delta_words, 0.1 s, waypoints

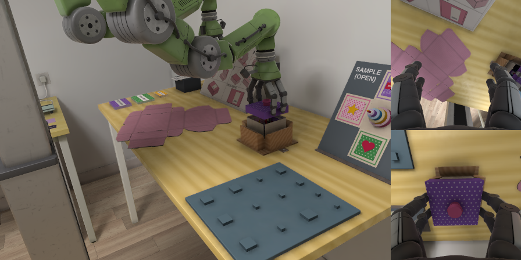R 198 344 950, 0 100 -1, -46 1 89, 91, tips 18 -55 147, 18 52 147, -18 52 147, -18 -55 147. L 46 227 1223, 0 100 0, 73 0 -69, 126, tips 18 74 147, 18 -74 147, -18 -74 147, -18 74 147. Base. Camera 476, -4 39 92, 99 10 0

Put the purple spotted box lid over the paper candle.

R left 3 away 5 cw 1 close 15t500514500i500479500m500479499r500522500 L right 0 B500500500
